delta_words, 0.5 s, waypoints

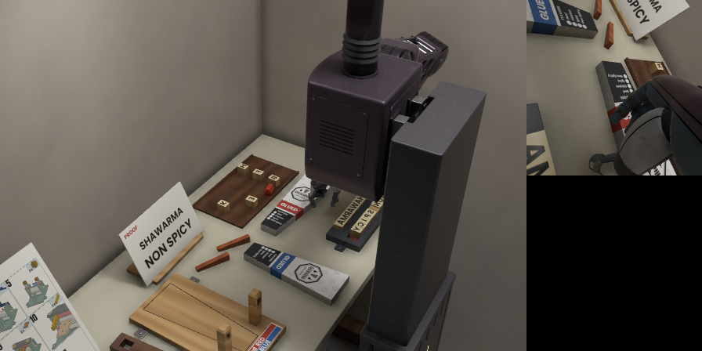R 152 1089 1367, 1 100 1, -100 1 -9, 23, tips 13 14 105, 13 64 105, 6 37 62, -8 33 54, -18 33 49. Base. Camera 1151, 0 59 81, 100 1 0

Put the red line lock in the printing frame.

R left 76 away 58 ccw 33 tipleft 1 close 1t500500500i500500500m500500500r500500500l500500501 B500500500
